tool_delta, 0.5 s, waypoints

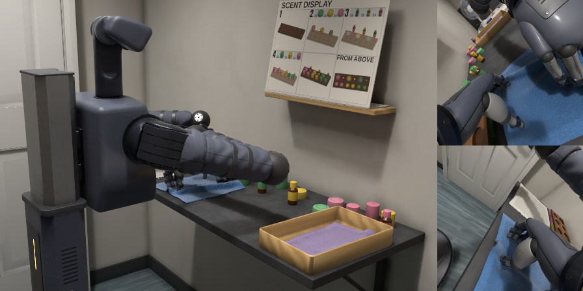R -141 526 1555, -1 100 1, -57 -2 82, 45, tips 15 18 124, 21 77 125, 4 78 125, -13 74 122, -28 75 109. L -14 526 1642, 1 100 0, -56 1 83, 87, tips 15 4 125, 21 -98 125, 4 -98 125, -13 -99 122, -27 -96 107. Base. Camera 1342, 0 24 97, 100 -1 0

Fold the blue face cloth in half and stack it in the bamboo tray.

R500500502500499500487t500506500i500497500m500498500r500502500l500503500 L500500502500501501509t501506498i500496500m500493500r500497500l499495498
